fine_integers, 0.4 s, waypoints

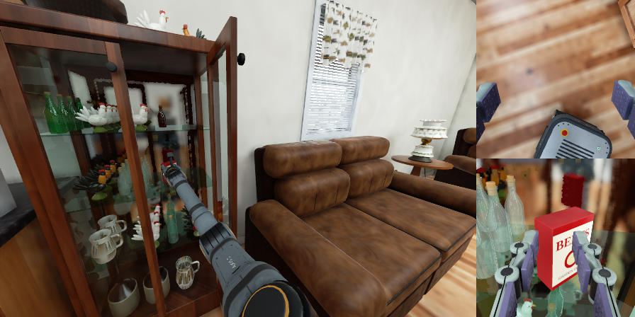R 716 -714 989, 79 -61 -5, -61 -79 0, 35. L 385 329 1002, 45 17 -87, 44 -89 6, 106. Camera 85 -88 1265, 33 -90 -27, -94 -35 0
71631,-71378,98886,18895,-6469,18040,3497,38521,32926,100218,-29047,-7033,-7669,10600

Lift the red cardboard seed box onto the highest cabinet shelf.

73029,-73120,98506,18572,-6456,18190,3497,38531,32947,100206,-29054,-7037,-7681,10600
